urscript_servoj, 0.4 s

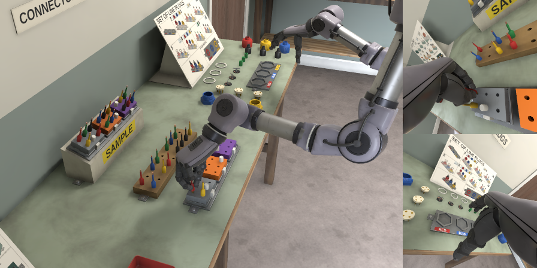R joints 0 -10 110 -11 -60 2, 514 -233 142, 23 0 -97, 97 -10 23, 96, tips 15 -12 123, 26 105 124, 5 106 125, -16 106 122, -40 102 103. L joints -1 22 90 -15 -74 51, 421 508 59, -16 14 -98, -65 -76 0, 2, tips 15 -39 124, 21 -56 125, 5 -55 126, -12 -43 56, -28 -40 51. Torso joints 547. Base. Camera -78 1185 786, 47 -68 -56, -82 -57 0
servoj([0.0006, -0.1788, 1.9208, -0.1977, -1.0402, 0.0401]) # right
rq_move(0) # right
set_thumb([0.015, -0.012, 0.123]) # right
set_index([0.026, 0.105, 0.124]) # right
set_middle([0.005, 0.106, 0.125]) # right
set_ring([-0.016, 0.106, 0.122]) # right
set_little([-0.040, 0.102, 0.103]) # right
servoj([-0.0185, 0.3770, 1.5743, -0.2570, -1.2936, 0.8963]) # left
rq_move(250) # left
set_thumb([0.015, -0.039, 0.124]) # left
set_index([0.021, -0.056, 0.125]) # left
set_middle([0.005, -0.055, 0.126]) # left
set_ring([-0.012, -0.043, 0.056]) # left
set_little([-0.028, -0.040, 0.051]) # left
set_torso([0.547])
set_base([0.000, 0.000, 0.0000])

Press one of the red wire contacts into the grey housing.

servoj([-0.0019, -0.1751, 1.9245, -0.1953, -1.0422, 0.0403]) # right
servoj([-0.0371, 0.3488, 1.5228, -0.2923, -1.2295, 0.9231]) # left
rq_move(255) # left
set_thumb([0.019, -0.071, 0.107]) # left
set_index([0.020, -0.038, 0.117]) # left
set_middle([0.005, -0.037, 0.116]) # left
set_ring([-0.012, -0.042, 0.056]) # left
set_little([-0.027, -0.040, 0.051]) # left
